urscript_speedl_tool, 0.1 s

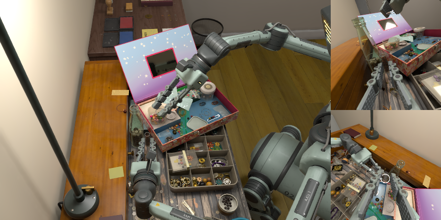R -6 661 600, -65 67 -37, -50 0 87, 26. L -52 793 558, -1 27 96, 100 0 1, 15. Camera 856, 1 75 67, 100 -1 0

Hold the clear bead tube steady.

speedl(in_tool([0.000, 0.000, 0.000, 0.00, 0.00, 0.00]), a=5) # right
rq_move(212) # right
speedl(in_tool([0.058, 0.000, -0.017, 0.04, 0.00, -0.01]), a=5) # left
rq_move(231) # left
